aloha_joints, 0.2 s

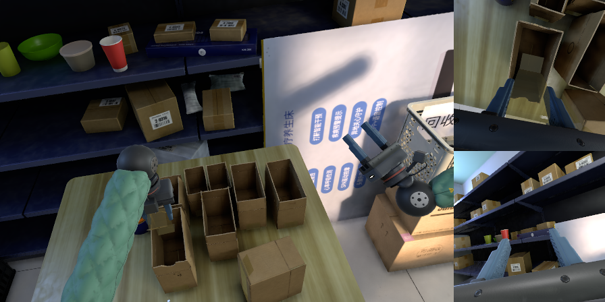R joints 100 9 -113 112 -38 -73 126, 694 299 408, 64 64 43, 70 -71 2, 62. L joints 115 104 -105 105 86 -100 -160, 486 810 267, 0 0 -100, 33 -94 0, 48. Torso joints 646. Camera 25 492 979, 70 17 -69, 15 -99 -9
[2.008, 1.817, -1.837, 1.826, 1.507, -1.746, -2.788, 0.43, 1.737, 0.164, -1.973, 1.960, -0.665, -1.275, 2.201, 0.56, 0.646]

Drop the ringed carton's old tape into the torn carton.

[1.977, 1.802, -1.910, 1.800, 1.493, -1.642, -2.794, 0.34, 1.723, 0.152, -1.959, 1.958, -0.670, -1.334, 2.169, 0.56, 0.646]
